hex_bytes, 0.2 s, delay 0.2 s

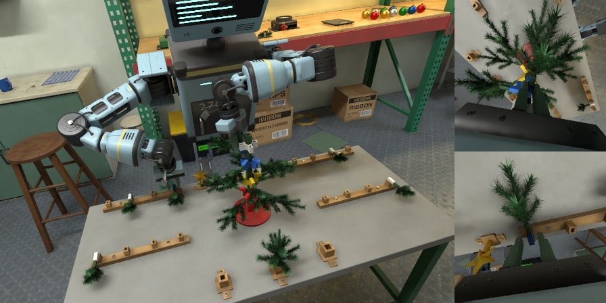R -288 702 820, -6 97 25, -97 0 -24, 30. L -5 482 728, 16 98 -8, 52 -1 86, 11. Base. Camera 769, -5 56 83, 100 9 0

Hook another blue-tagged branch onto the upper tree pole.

80D80082F800800800BA981280183E800800800FFF800800800
